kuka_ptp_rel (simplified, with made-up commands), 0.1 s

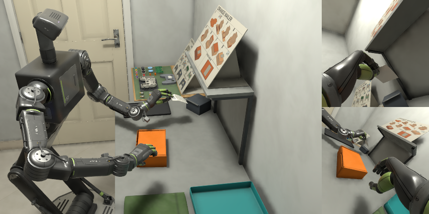R joints 64 57 -91 94 -21 28 82, 482 -127 916, 20 50 -84, 26 80 54, 34, tips 15 24 124, 21 72 125, 4 74 125, -12 73 122, -27 75 109. L joints -2 30 -22 98 -95 -66 110, 500 377 955, 79 58 -19, -16 -11 -98, 0, tips 15 -42 124, 22 -52 126, 4 -54 124, -12 -47 121, -28 -49 110. Torso joints 460. Base. Camera 789 -1190 1850, -18 84 -52, 98 21 -1

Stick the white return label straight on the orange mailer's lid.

R: PTP_REL {A1 5.94, A2 -2.92, A3 -6.51, A4 0.87, A5 -3.35, A6 -3.40, A7 6.92}
R: GRIP(23.5)
R: SET_thumb({thumb_x 1.3, thumb_y 9.0, thumb_z -2.3})
R: SET_index({index_x 0.0, index_y -4.5, index_z -1.0})
R: SET_middle({middle_x 0.0, middle_y -1.5, middle_z 0.0})
R: SET_ring({ring_x 0.0, ring_y -2.2, ring_z 0.0})
R: SET_little({little_x 0.0, little_y -2.2, little_z 0.0})
L: PTP_REL {A1 -1.54, A2 -0.01, A3 -1.50, A4 2.19, A5 -1.57, A6 -0.25, A7 -0.13}
